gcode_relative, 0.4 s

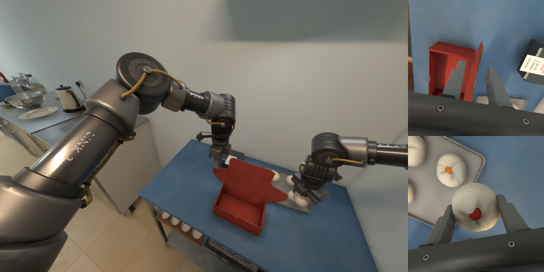R 519 -342 126, 11 -18 -98, -88 -47 -1, 60. L 572 24 214, 0 0 -100, 95 -30 0, 31. Base. Camera 137 13 670, 80 14 -58, 17 -99 0

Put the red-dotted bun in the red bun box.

T1 G91 G1 X-82.0 Y34.6 Z3.3 A-1.3 B-1.2 C2.5 S59.9
